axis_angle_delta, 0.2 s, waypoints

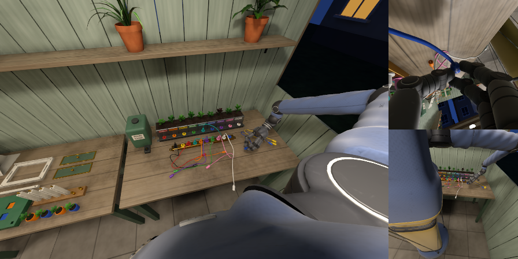R 468 -604 946, -13 77 -62, -93 12 34, 0, tips 0 -8 173, 15 19 179, -15 2 173. Base. Camera 127 -43 1737, 61 -26 -75, -40 -92 -1

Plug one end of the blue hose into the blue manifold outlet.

position: 0.6 0.8 1.2; rotation: -0.19 -0.02 -0.98 14.8; thumb: 0.0 2.1 -1.2; index: 0.0 -2.9 -1.2; middle: 0.0 -1.0 -0.5
base: 0.0 0.0 0.0
